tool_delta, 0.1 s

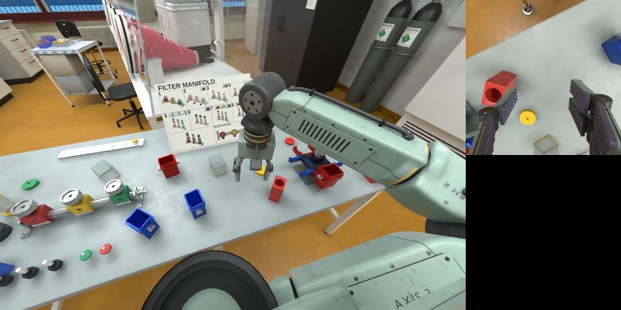R 57 392 301, 1 100 1, -99 0 11, 70. Base. Head -17 46. Camera 549, 0 72 70, 100 0 0

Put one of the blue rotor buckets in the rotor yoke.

R516551504499500475500 E500500
